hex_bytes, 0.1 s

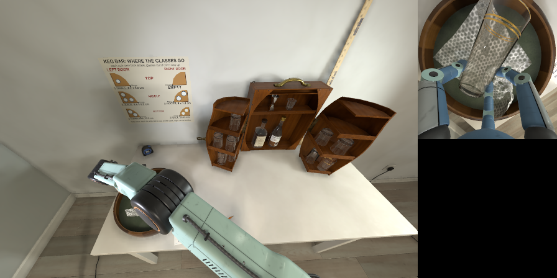R -326 677 346, 21 95 21, 42 11 -90, 45, tips 0 -48 147, 18 14 149, -17 14 149. Base. Head -3 43. Camera 784, 0 68 73, 100 0 0

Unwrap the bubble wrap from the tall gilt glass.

7DA7E0881800800800C81800800800800800800800800800800800800800800
